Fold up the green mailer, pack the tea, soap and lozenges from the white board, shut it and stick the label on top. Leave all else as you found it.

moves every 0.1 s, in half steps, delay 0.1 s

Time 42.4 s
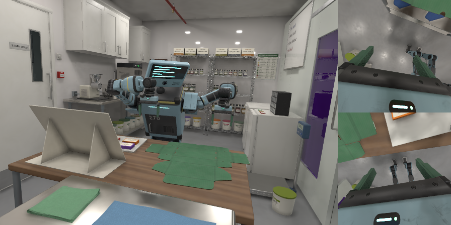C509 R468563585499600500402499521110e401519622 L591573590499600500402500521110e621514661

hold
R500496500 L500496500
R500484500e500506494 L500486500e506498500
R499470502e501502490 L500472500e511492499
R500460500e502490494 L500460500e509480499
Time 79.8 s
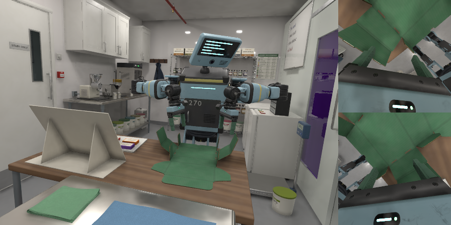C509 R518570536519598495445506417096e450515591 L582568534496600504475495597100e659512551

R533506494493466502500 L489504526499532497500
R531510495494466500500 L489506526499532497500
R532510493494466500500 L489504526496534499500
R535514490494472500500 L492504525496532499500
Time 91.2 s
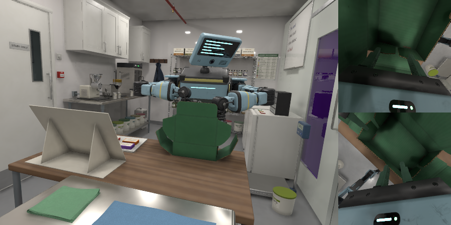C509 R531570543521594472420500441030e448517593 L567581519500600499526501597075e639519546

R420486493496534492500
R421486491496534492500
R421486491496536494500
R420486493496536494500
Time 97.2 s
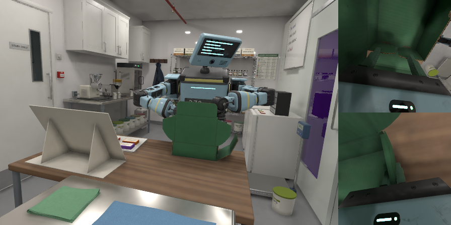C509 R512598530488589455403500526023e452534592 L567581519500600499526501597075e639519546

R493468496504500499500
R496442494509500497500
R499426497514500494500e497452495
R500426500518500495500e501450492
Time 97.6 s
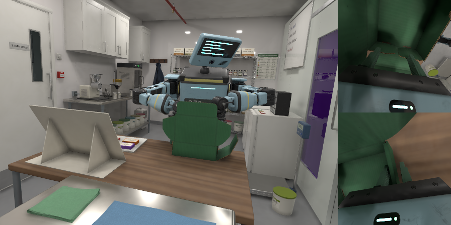C509 R511587530490592462403500526028e451527592 L567581519500600499526501597075e639519546

R503444503519500500500
R508468509520500502500
R509480511522500505500
R511488512521500507500
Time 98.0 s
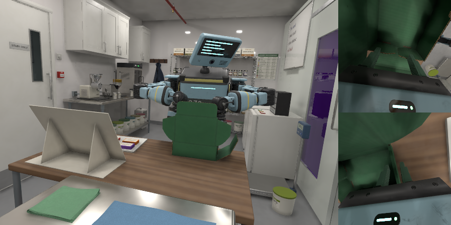C509 R512578532489596476403495526028e454521588 L567581519500600499526501597075e639519546

R506494508513502504500
hold
hold
R501504498500500500472
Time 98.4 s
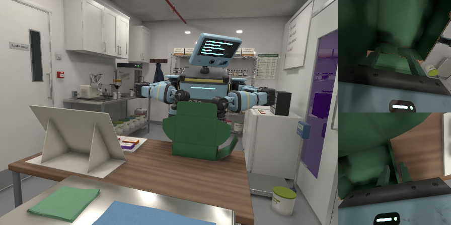C509 R513577533487597482404492526028e456520587 L567581519500600499526501597075e639519546

hold
hold
hold
R499506497
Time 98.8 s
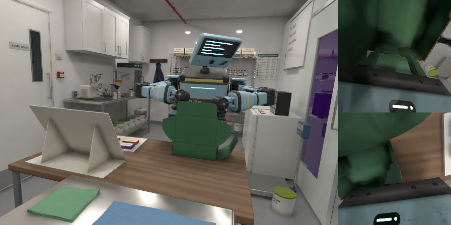C509 R513577533487597481404492526000e456520587 L567581519500600499526501597075e639519546

R499518497
R499530497
R499530496
R501524496 L502522501503498499460
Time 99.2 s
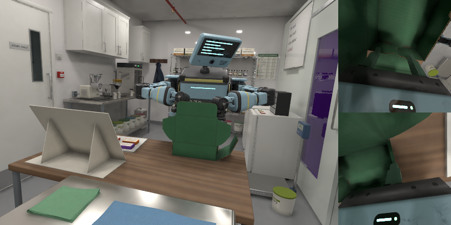C509 R513581533487597481404492526000e457523587 L567581519500600499526501597075e639519546

R501522498 L502512501501488503460
R498528499 L500498500499476508460
R498530499502500501500 L498482499500468513500e522490503
R498528499 L497470495498464514500
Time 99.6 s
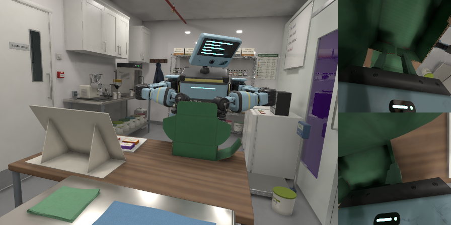C509 R513582533487597481404492526000e457523587 L567580520495600498511503599029e642518546

R498524499 L500470494498464512500
R498522499 L502472494498466512500
R498520499 L508474494498464512500
L514478496498464512500
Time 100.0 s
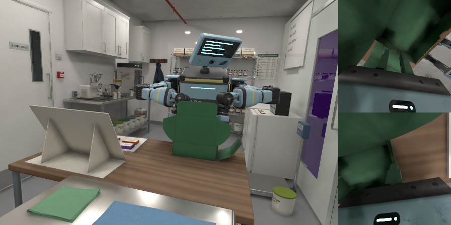C509 R513582533486597481404492526000e457523587 L568573519487599493483504598029e648516547

L518480495498466514500
L523482495498466514500
L525484495498464512500e541492515
L525484495496464511500e539490517
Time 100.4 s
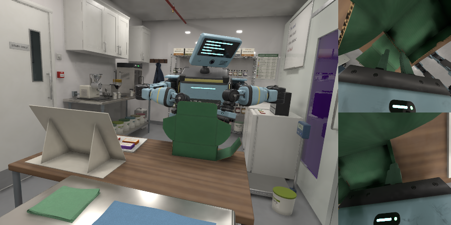C509 R513582533486597481404492526000e457523587 L573569519480597487457503590029e657515550

L525484495496466511500
L527486494498466512500
L526488492498464512500
L526488492498464512500
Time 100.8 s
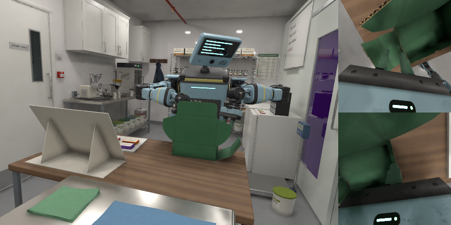C509 R513582533486597481404492526000e457523587 L579565518475594478434500575029e665515554

L529490488498466512500
L534492486496466511500
L545496479496464511500
L556500470498464514500
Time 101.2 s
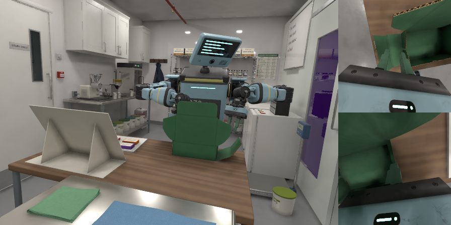C509 R513582533487597481404492526000e457523587 L587563515474591469417495555029e673516559

L560506463498466514500e545502531
L561510461496466511500
L554516463497468510500
L543528472499474508500
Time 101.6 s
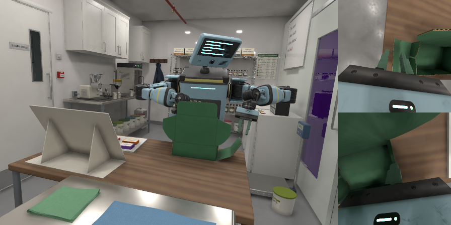C509 R513582533486597481404492526000e457523587 L599564507474588460406487532029e682517565

L523554482499486504500
L504578493
L494586500500500500500
L493578502e492524498
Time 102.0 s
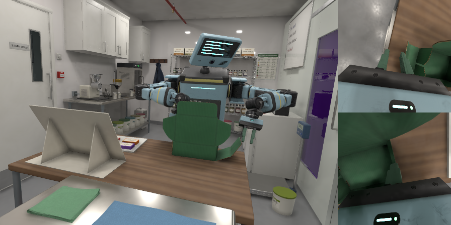C509 R513582533486597481404492526000e457523587 L602579505475587458405485526029e682523566

L496548501
hold
hold
hold
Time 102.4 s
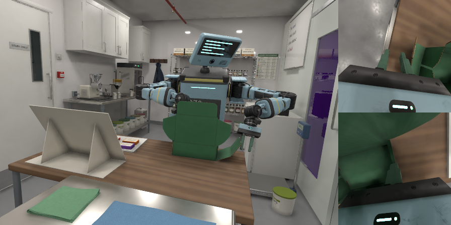C509 R513582533487597481404492526000e457523587 L601585505475587458405485526029e681525566

hold
hold
hold
L498500499
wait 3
L475504505503500509510
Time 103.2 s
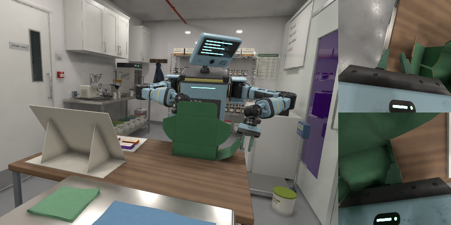C509 R513582533487597481404492526000e457523587 L601584506475587458405485526029e682525566

L450506511505498518520
L439504514505498523500
L439498512505500523510
L441486512505500523500
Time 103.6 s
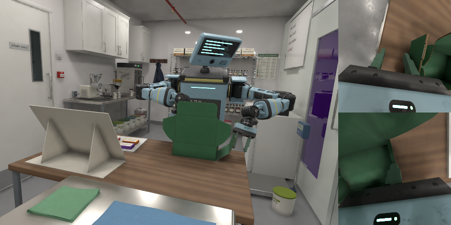C509 R513582533486597481404491526000e457523587 L592584508464585461407472523054e679527565

L434488516506502521500
L437488513502502513500e476502482
L444486509500500506500
L444490509501500504500
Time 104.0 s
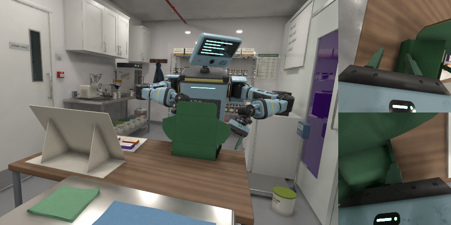C509 R513582533486597481404491526000e457523587 L579581512453581464412459523059e674528561

L444496511501500503496
L448500512
L448502512500502500500
L455508510
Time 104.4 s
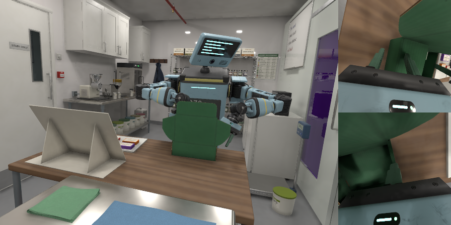C509 R513582533486597481404491526000e457523587 L568579514452580464412458523055e667530557

L466510508
L482518503499500491500e471498484
L492524499496500480495
L499528497493500475500
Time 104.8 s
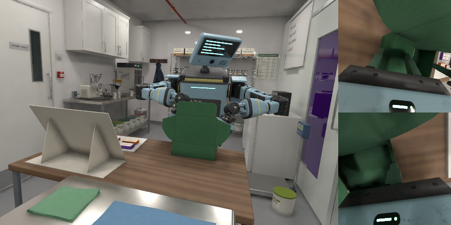C509 R513582533486597481404491526000e457523587 L562581516456582463411462524054e660530553

L501530498494500473491
L503532497494500473500
L503536499493502475490
L508536496495500477490
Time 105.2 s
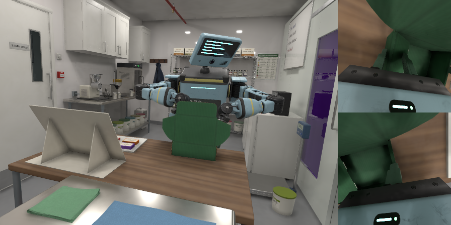C509 R513582533486597481404491526000e457523587 L563586516473587458405482525037e653530550

L507534498498502480486
L512530495498500480500
L507528498499500485490
L508520494499500491480
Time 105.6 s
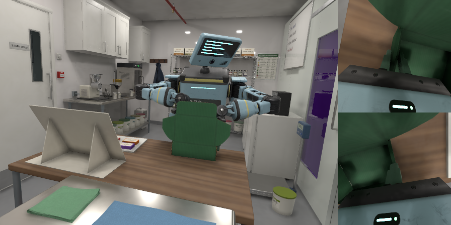C509 R513582533486597481404491526000e457523587 L565591515487588454403498525016e648530549

L508518496
hold
L503516497
hold
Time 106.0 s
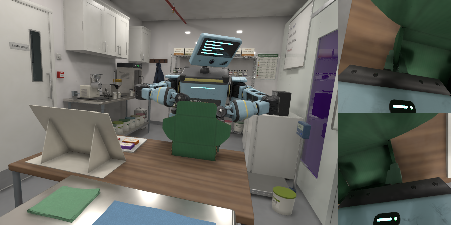C509 R513582533486597481404491526000e457523587 L566591515488588454403500526008e649530549

hold
L503526497503500499507e496504499
L503538497
L503544497
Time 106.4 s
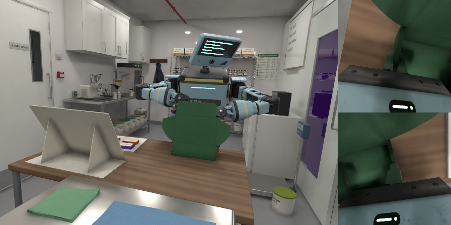C509 R513582533486597481404492526000e457523587 L566592515487588454403500525009e648530549

L503544499
L503542499
L504542499
hold
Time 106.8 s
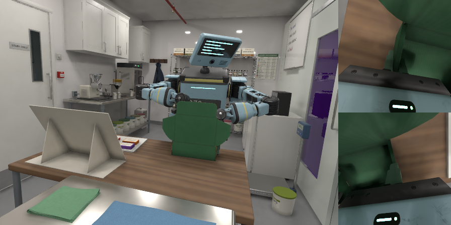C509 R513582533486597481404492526000e457523587 L566595515488588454403500525009e648532549

L504540499503502499507
hold
hold
hold
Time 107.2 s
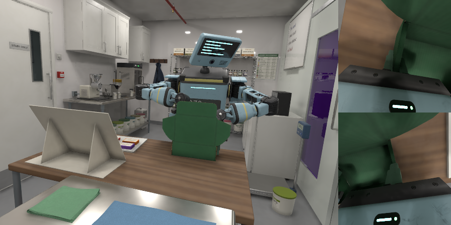C509 R513582533486597481404492526000e457523587 L566596515488589455403500525009e648532549

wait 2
L503516497498502499519
L503500497
L501472496503500499500
L500442494509500497500e499460496
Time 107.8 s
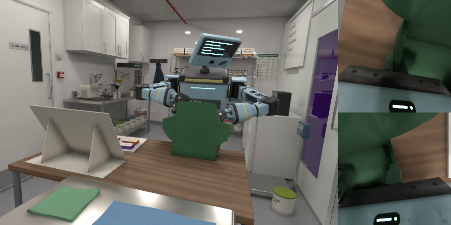C509 R512582533486597481404491526000e457523587 L566596515489589457403500525009e648531549

L497424495516502497500e498448493
L496420501521502500500e497450495
L500446506522500497500
L499466508518498491500
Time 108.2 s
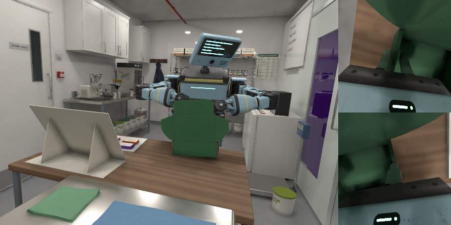C509 R513582533487597481404492526000e457523587 L567580515493594466403501525028e646521547

L497482516518498485500
L497486516514500483500
L499494510509500490500
hold
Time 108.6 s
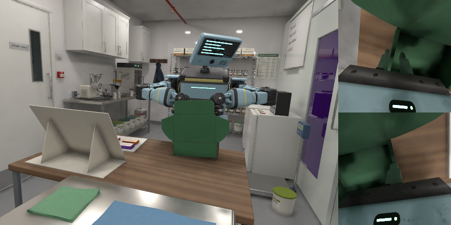C509 R513582533487597481404492526000e457523587 L566575518503597477404509526028e640518546

L501504498501500498500
L499504497501500498472
L498502499500500500500
hold
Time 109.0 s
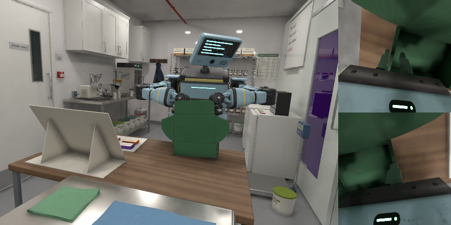C509 R513582533487597481404492526000e457523587 L566575518504597478404509525018e640518546

hold
L496504499
hold
L499504497
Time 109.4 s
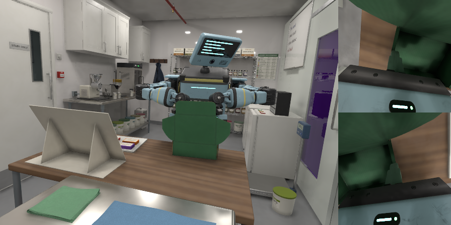C509 R513582533487597481404492526000e457523587 L566575518503597477404509525000e640518546

L501516498
L501530498
L500532500
L498526499
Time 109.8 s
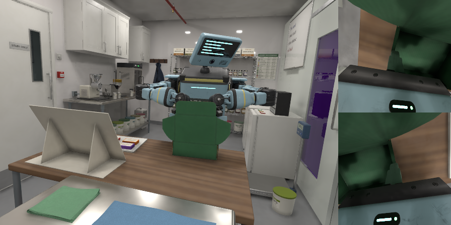C509 R514582533487597481404493526000e457523587 L567579518503597478404509525000e640520546

L496524499
L496530499
L498530499
R491514501 L498522499
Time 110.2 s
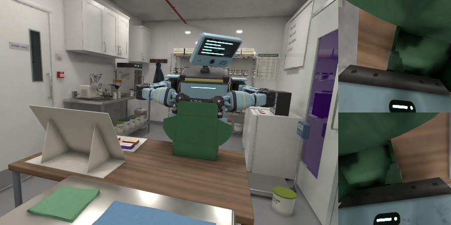C509 R514582533487597480404493526000e457523587 L567580518503597477404509525000e640521546

R491482503 L496492499
R488444505503502503540e494464500 L499454502e507472498
R481426506500508500540e485456508 L516422516503500503500e524454504
R471442518501516498540e475470517 L539418534506498502500
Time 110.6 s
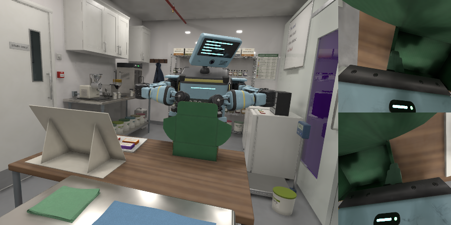C509 R512574533486597481404492527006e455517588 L567573519504597478404509526000e642516546

R456472526502526494540e466488527 L560442549510496501500
R445494528502534494540 L573468559514496502500
R437500526502538494529 L580474566514498502500
R435504525502538494500 L583476569516496501500
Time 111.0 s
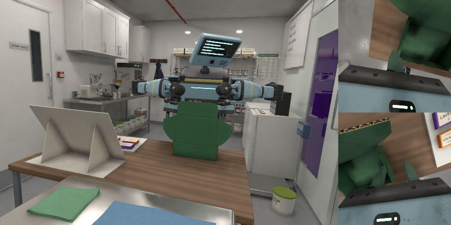C509 R501568539486598485412495547064e446516595 L581562530502599485403506524000e659512551

R435504519502538492500 L583476569516496501500
R432508514502538492500 L582476566514496502500
R431508505502538494500 L576478563514496502500
R433508499502538494500e475498532 L566480555515498501500e562490548
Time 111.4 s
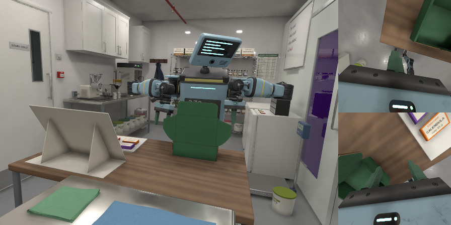C509 R487569542488599490429499570071e438518604 L599556544500600495402502522000e676511561

R432510495502538494500 L540488532
R432510490502538494500 L513498511
R430512490502536494500
R430508488500536494500 L498502499
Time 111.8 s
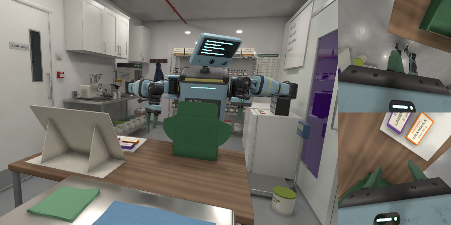C509 R472571541490599494452500588071e434518609 L606554550500600500402501522000e681510565

R432508489500538494500
R432510490502538494500
R432510490502538494500
R432508489500538494500
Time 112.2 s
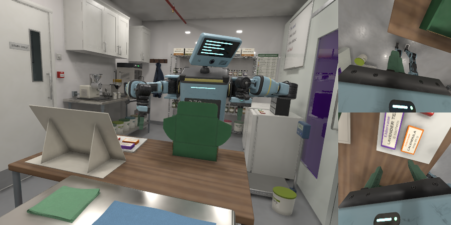C509 R457572539494600498479501598071e432520613 L606554550501600500402501522000e681510565

R432508489500536494500e496496507
R432510489502536494500
R438508490502534494500
R448508492500530494500
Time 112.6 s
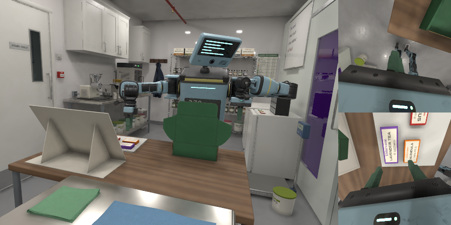C509 R442574537498600500507501600071e432520613 L606554550501600500402501522000e681510565

R466504493499518497500
R488502498500506500500
hold
hold
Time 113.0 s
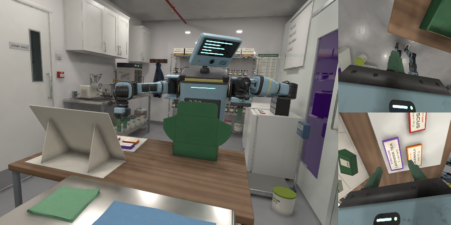C509 R436575536500600500519500598071e432520613 L606554550501600500402501522000e681510565

hold
hold
L501500503
hold
hold
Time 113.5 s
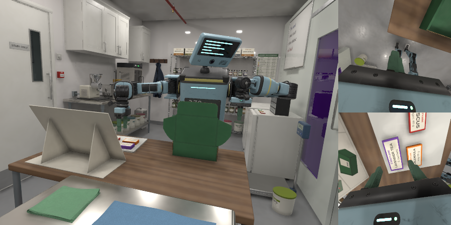C509 R436575536500600500519500598071e432520613 L606554550501600500402501522000e681510565

hold
R498526499
R494554498500502500500
R497568497
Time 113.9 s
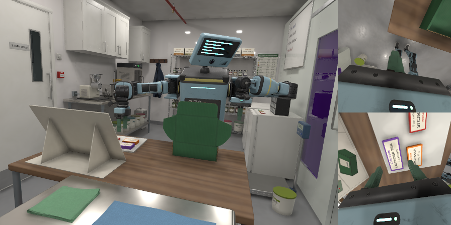C509 R436578536500600500519500598071e433523613 L606554551501600500402501522000e681510565

R499566497
R500558500
R500550500
R500544500e504512495
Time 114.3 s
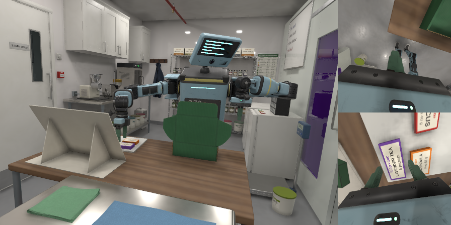C509 R435592535500600500519500598071e434528612 L606554550501600500402501522000e681510565

R500542500e504510495
R500524500
R500508500
hold
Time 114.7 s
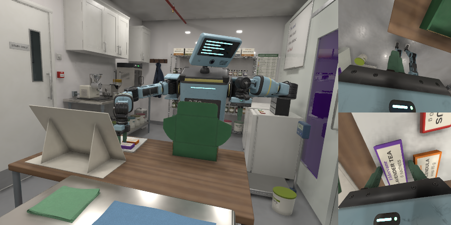C509 R435599535500600500519500598071e434530611 L606554550501600500402501522000e681510565

R500500500500500500495
hold
R500500500500500500495
hold
